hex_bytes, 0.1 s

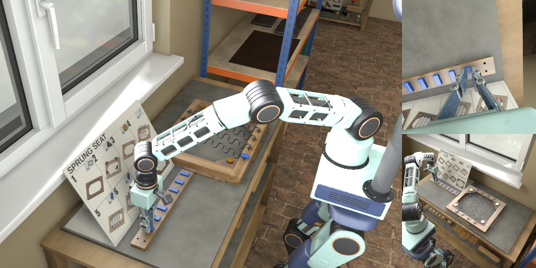R -115 1016 856, 0 100 0, -38 0 -92, 15. Base. Camera 1070, 3 60 80, 100 -5 0

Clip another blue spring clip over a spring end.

80A7F979A800800800F12800800800
